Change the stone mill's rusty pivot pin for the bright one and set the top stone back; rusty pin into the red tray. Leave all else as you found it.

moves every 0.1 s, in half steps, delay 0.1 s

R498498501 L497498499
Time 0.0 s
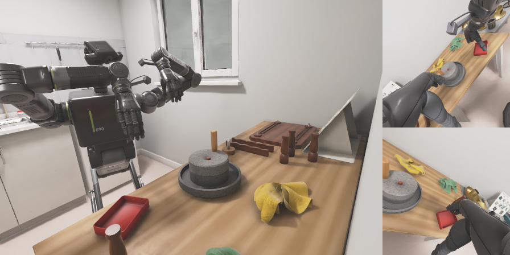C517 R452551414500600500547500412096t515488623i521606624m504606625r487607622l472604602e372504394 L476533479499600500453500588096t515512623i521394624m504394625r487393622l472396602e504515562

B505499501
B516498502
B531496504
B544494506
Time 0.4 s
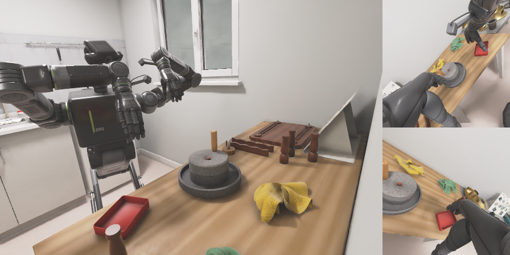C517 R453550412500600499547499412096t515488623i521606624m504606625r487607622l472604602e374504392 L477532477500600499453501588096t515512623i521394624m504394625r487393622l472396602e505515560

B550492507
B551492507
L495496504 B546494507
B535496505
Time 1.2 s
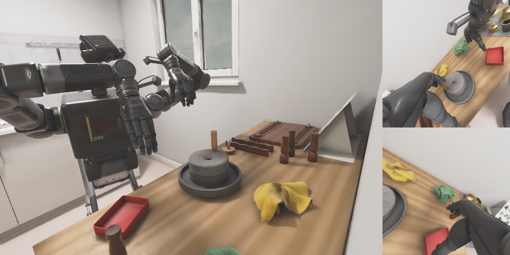C517 R467551384500600500550500413096t515488623i521606624m504606625r487607622l472604602e388503362 L489533450499600500450500587096t515512623i521394624m504394625r487393622l472396602e514516534

hold
hold
hold
hold
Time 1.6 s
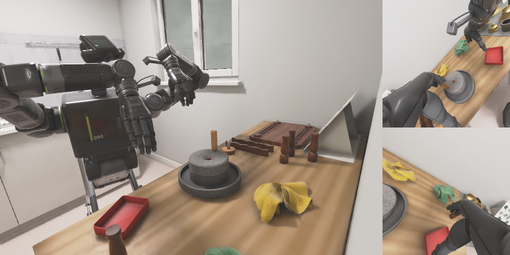C517 R467551385500600500550500413096t515488623i521606624m504606625r487607622l472604602e388504362 L489533450499600500450500587096t515512623i521394624m504394625r487393622l472396602e514515534

hold
hold
hold
hold
Lt511493502i500495498m500498500
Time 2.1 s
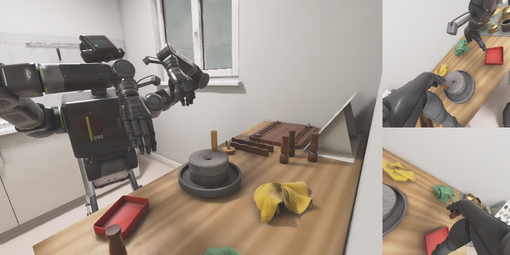C517 R467551385500600500550500413096t515488623i521606624m504606625r487607622l472604602e388504362 L489533450499600500450500587096t515512623i521394624m504394625r487393622l472396602e514515534

Lt543468499i502485493m500490498r500495498l499499499
Lt558437483i504471481m500476494r498486495l496494496
Lt542416463i505472479m500462483r496473485l492487490
Lt498417454i504477479m500467481r496471481l491485487
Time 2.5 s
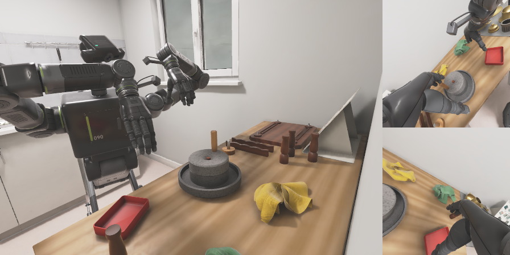C517 R467551385500600500550500413096t515488623i521606624m504606625r487607622l472604602e388504362 L489533450499600500450500587086t559481621i523378616m504381623r487387619l471395602e514515534

Lt482448469i502488488m501482485l493488488
Lt482476485m501493492r499490491
Lt492493496i500498497m500497496r499496495l497496495
Lt494497499i500499499l498497496
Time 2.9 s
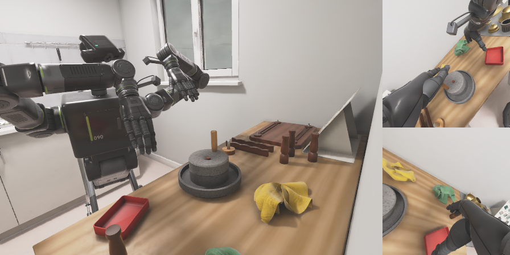C517 R467551385500600500550500413096t515488623i521606624m504606625r487607622l472604602e388504362 L489533450499600500450500587032t561400577i527358599m505349604r483357600l462382591e514515534

Rt511507502i500505498m500502500 Ll499497496
Rt543533499i502515493m500510498r500506498l499501499 Lt498498499
Rt559563483i504529481m500524494r498514495l496506496 Li500499498
Rt542583463i505528479m500538483r496527485l492513490 Li500499498
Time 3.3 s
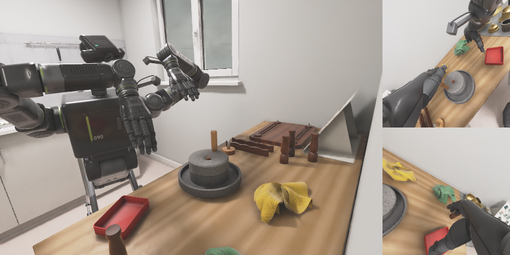C517 R467551385500600500550500413096t533498625i522612622m504610625r487608621l472604602e388504362 L489533450499600500450500587030t556397575i527357598m504347602r482355597l461381590e514515534

Rt498583454i504523479m501533480r496529481l491515487 Lt501500499i500499499
Rt482552468i502512488m501515489l493512488 Lt500500499i500500499
Rt481523487m500508492r499509491 Li500499499
Rt491506497i500502497m500504496r499504495l497504495 Li500499498
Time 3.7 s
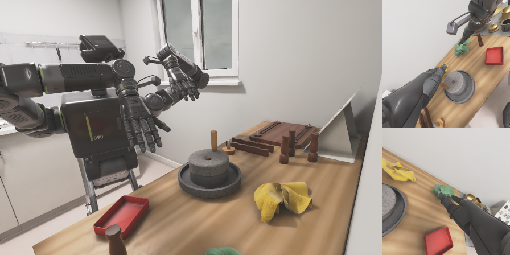C517 R467551385500600500550500413034t567596578i526641600m505650606r483641602l463617592e388504362 L489533450499600500450500587029t556396574i526358599m504347602r482355597l461381590e514515534

Rt494503499i500501499l498503496 Lt500500501
R501494502506506498500i500502497l499503496 L505498496502496506500i500498497
R504488505512512493500t498501500i500501498 L513500490504492511500i500497497
R507484506521518488500t500501499 L522500485507488519500
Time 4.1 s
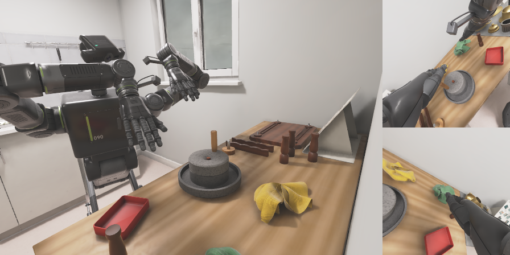C517 R467551385500600501548501413030t556603575i526642599m504653602r482645597l461619590e388504362 L489533450498600500449499586028t556396574i526359600m504347602r482355597l461381590e514515534

R509480507525522486500i500501499 L527502481509486524500t501500500
R510478509527524487500i500501499 L530502478510484526500i501499498
R511478511529526487500i500501498 L532502479510482526500t499500500
R509480512528526485500i500503497 L532502479510482526500i500501500
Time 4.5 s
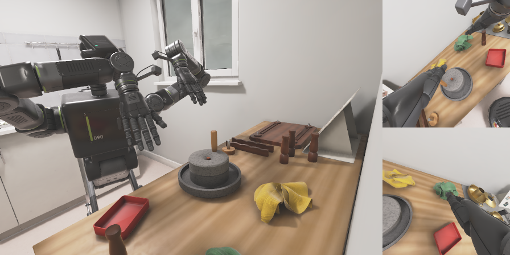C517 R470547387510598517536513407029t556604574i526641600m504653602r482645597l461619590e388505361 L494533446481598506443485581030t557397575i527356597m504347602r482355597l461380589e515513531

R509480512526524485500 L531502479510484526500i500501501l499497497
R510482513526524485500 L531504479510484526500
R511484513528524485500 L531502481510484526500
R511486513528526485500 L531504481510482526500l500498497
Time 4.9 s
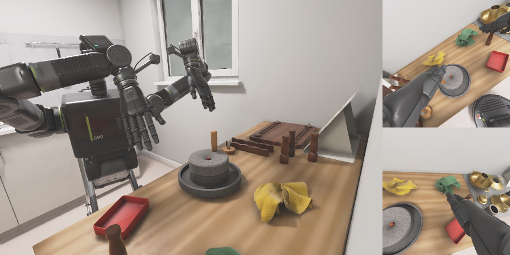C517 R473543390525591533520528406030t556604574i526644597m504653602r482645597l461619590e387507360 L501534442462592509438467571029t555396575i527357597m504347602r482355597l460379588e516510528

R511486513528526485500i500500499 L531504479511482528500
R510490515527524487500 L531504479510482526500
R511492517527524487500i501500500 L531502481510484526500l499497496
R514494518526526485500 L529504482510484526500l499497496
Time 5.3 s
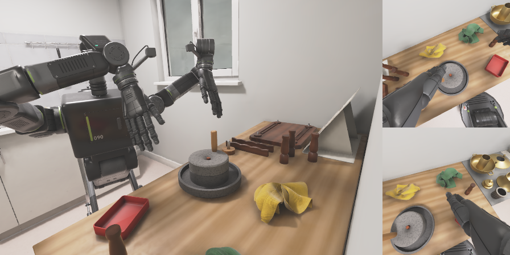C517 R476541393540580545508546411030t556604574i526643597m504653602r482645597l461619590e387510358 L507535438443582510438449560029t555396575i527357597m504347602r482355597l461379588e518507524

R514498518526526485500 L529506482510484526500
R514500518528524485500 L529506482510482526500l500499498
R514500520528524485500 L529506482510482526500l499498497
R514502520526524485500 L528508483510482526500
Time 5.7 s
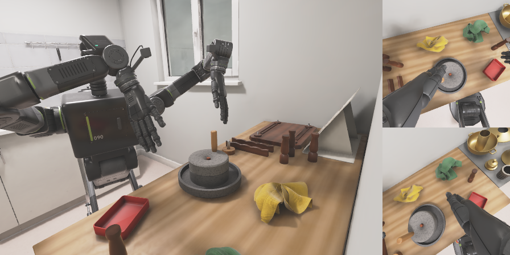C517 R480540397557565550497562422030t556604574i527644597m504653602r482645597l461619590e387514357 L514536434427568508443433549029t555396575i527357597m504347602r482355597l460378587e519504518

R512502521526524485500 L528508483510484526500
R512504521528524485500 L528510485511484528500
R514506520528526485500 L526510485510484526500
R515508522526526485500 L526512485510482526500
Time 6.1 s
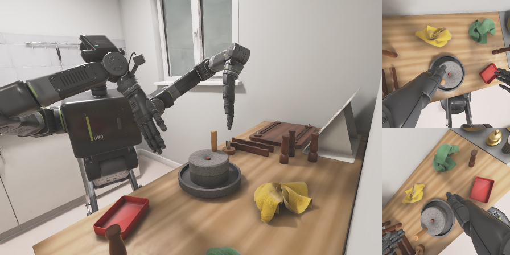C517 R484540401572548550492577437030t556604574i527644597m504653602r482645597l461619590e388519355 L520538430414551503453420537029t555396575i527357597m504347602r482355597l460378587e522503512

R515508522526524485500 L526514484510482526500
R512510521527524487500 L526516485511482528500
R512512521527524487500 L526516484511484528500
R514514520528526485500 L524516484510484526500
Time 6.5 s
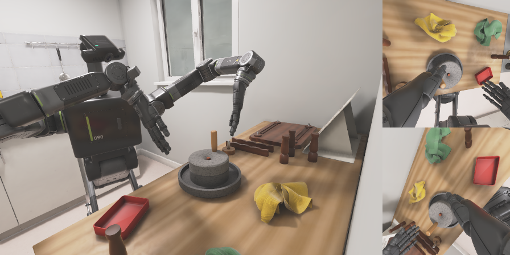C517 R488542406584531544490589455030t556604574i527644597m504653602r482645597l461619590e389524355 L526540427406534495466409525029t555396575i527357597m504347602r482355597l460378587e525504505

R514514520528526485500 L523518487510484526500
R512514521526524485500 L523518487510482526500l500498497
R513514523526524485500 L523518487510482526500
R512512519523520489500 L517514489508486520500
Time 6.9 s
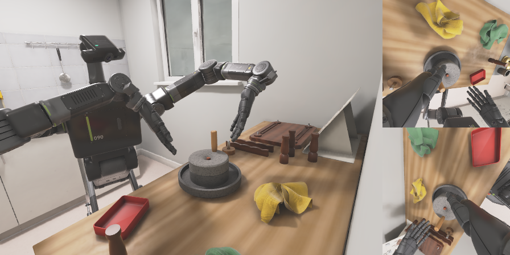C517 R492544409594514532494597475030t556604574i527644597m504653602r482645597l461619590e391530354 L531544423402515485482403515029t555396575i527357597m504347602r482355597l460378587e527507499

R508508514518516491500 L512510493506490515500
R501502508510510494500 L505502496504496509500
R498500505 L499500498501498504500
R498498501
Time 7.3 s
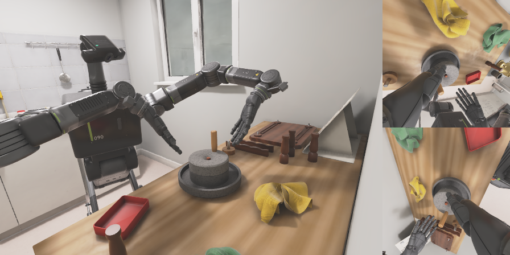C517 R495546412597504522498599489030t556604574i527644597m504653602r482645597l461619590e394535355 L535546421403504478494401509029t555396575i527357597m504347602r482355597l460378587e529509494

hold
hold
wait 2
R496496500 L496496501
R494496500 L494494502
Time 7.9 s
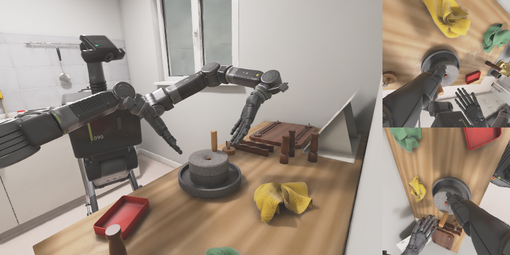C517 R495546412598504522498599490030t556604574i527644597m504653602r482645597l461619590e395535355 L535546421403504478494401509029t555396575i527357597m504347602r482355597l460378587e529509494

hold
hold
hold
R503520501e503506501 L493520498
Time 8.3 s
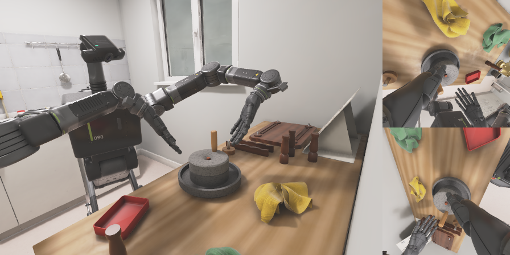C517 R494546412598504522498599489030t556604574i527644597m504653602r482645597l461619590e394535355 L535546421403504478494401509029t555396575i527357597m504347602r482355597l460378587e529509495

R510544503 L486544497
R514562503 L480562497
R519562504 L477560496
R524542506 L470542495
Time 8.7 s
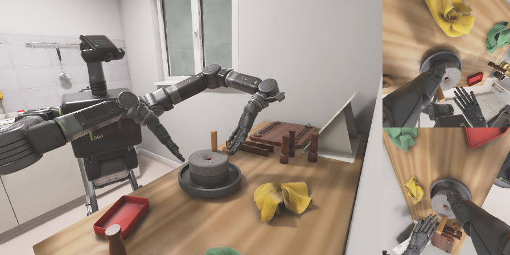C517 R497556412598504522498599489030t556604574i527644597m504653602r482645597l461619590e395539356 L532556420403504478494401509029t555396575i527357597m504347602r482355597l460378587e530511495

R529522508 L464522495
R528506511 L464506497
R525500510m501500500 L464500497m500502502
R527498509m500498503 L462498496m500503504
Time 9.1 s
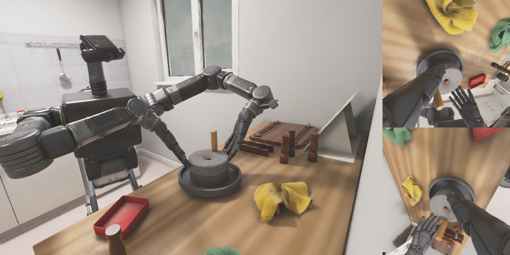C517 R503561414597506522497599489032t556604574i527644597m505658596r482645597l461619590e400543358 L527561419403506477491401509033t555396575i527356596m504341594r482355597l460378586e530513497

R531498509i499499501m500495506 L460500496m500505507r500501502l500499498
R534498510m500493509e525496516 L455500496m500507510r500501502l500498497
R536498510i498496505r500497504e520496514 L455502496499502515500i499503504m500509513l500498498e500506504
R531498509m499489514e514506509 L460502496i499506508m500511515l499497497e502506499
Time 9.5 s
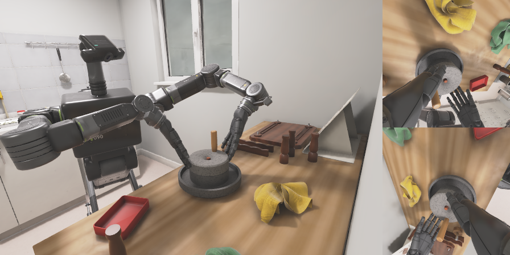C517 R506561415597511521491599487037t556604574i529648590m505662589r482649592l461619589e404540361 L523560418404513476485402508037t555396575i528351590m505337588r482350591l461378587e529511500

Ri497493509m499487517r500495506 Li499508510m499513518l499498498
Ri497491511m499485519r500493508l499503497 Li498509511m499515520l499498497
Ri496490511m499483521r500493509 Li498509512m500516521r501506508
Ri496491511m499482522r500492510 L468502500i498511513m500518522r501507509l500501500
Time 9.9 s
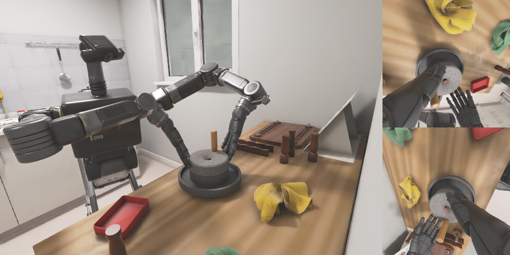C517 R507561415597515521488598486036t556604574i529648590m505662590r482649592l461621588e405536362 L523560418404516476482402507037t555396575i527351590m504337588r482350591l460376584e528509500

R524492506i496490512m499481522r500493508l500502497 L468498500i499511514m500519523r501508510l500502502
R524482506i496490512m499480522r500493508e499516498 L468490500i499510512m500520524r501509511
R524470506i496489512m499479523r501492509e497498499 L466478500i498511513m500521525r501510511l500500501
R522458507i496490511m499478524r501491510l499503496e496480500 L466464500i498513514m500522526r501511512
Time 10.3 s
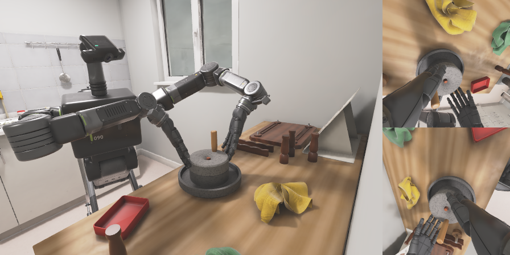C517 R507561415596516521486598486035t556604574i527647592m504661591r481648594l461621588e405535362 L523560418404516476482402506036t555396575i527352591m504338590r482351592l460377585e528509500

R519442510i497488513m501476525r502490511l499503496e494464502 L466450500i498514515m500524527r502512513
R516434509i497487515m502475526e494468502 L463442499i498514515m500527528r502512513l500499499
R517434506i498486515m502474527r504489512e500482504 L463442497i498514514m500528529r502512513
R520442503i498485516m503472528r504488512e500500500 L464450497i498514515m501529528r502513513
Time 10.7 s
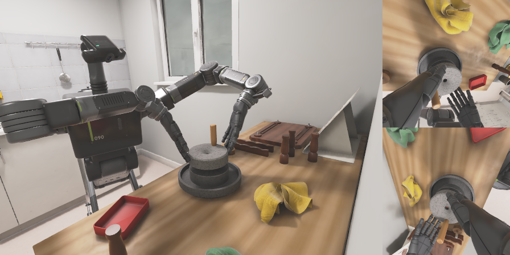C517 R506554415597515521487598487036t556604574i526648592m502661592r480647594l460622586e404524362 L523553419404515476483402506035t555396575i527354594m504339592r482353595l460376584e527508501

R523450504i498486515m503471528r505488513l500501498 L466462496i498514514m501529528r503513513
R526464505i498485515m503470528r505488512l499502497 L466474496i498514514m501531528r503513513
R526470505i498485515m503469528r505488512l500502498 L464480497m501532528
Ri498484516m503468529r505488512l499503497
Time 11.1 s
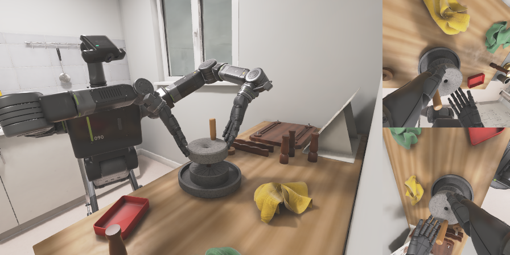C517 R506550415596516521486598487034t556604574i527646594m503659594r481646596l460622587e403521363 L524549419404515476483402506032t555396575i527356597m504342595r482356598l460376584e526505501

Rm503467529l500502498
Ri497484516l500502497 Lm501531527
Ri497484515m503467528
R527476504m503469526l500499500 L461488494r503510510
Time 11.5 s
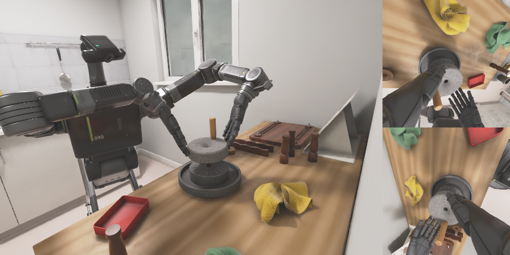C517 R505550415596517521486598487032t556604574i528644596m504658596r482644598l460624584e403521363 L524548419404516476482402506032t555396575i527357597m504342596r482356598l460376584e526505501

R525476488i496484514m503469526l500498502 L458488480493502526500i497512511
R524476467506496472500r504490510 L457488461493500526500
R521476444506492472500 L453486441493498526500
R519476433505490470500r504491509 L455486428493496526500m502531527r503510509
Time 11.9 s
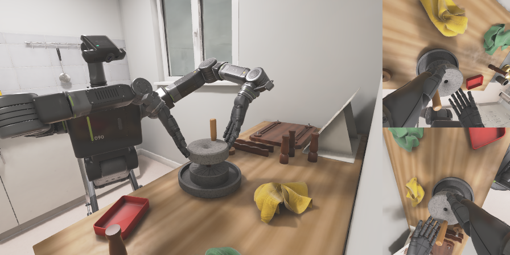C517 R505550410596517522486598487031t556604574i528643597m504657597r482643599l460623585e400521361 L524549414405516475482402506032t555396575i527357597m504342596r482356598l460376584e526504498

R519476428504490471500r504492508 L454486421493496526500
R517476429504490473500 L454486421493494526500i497512510r503509509
R518476431506490472500i495486513 L455484423493494526500m502532527
R517478433506490472500i495486513r504492507 L455484423492494524500r503508508
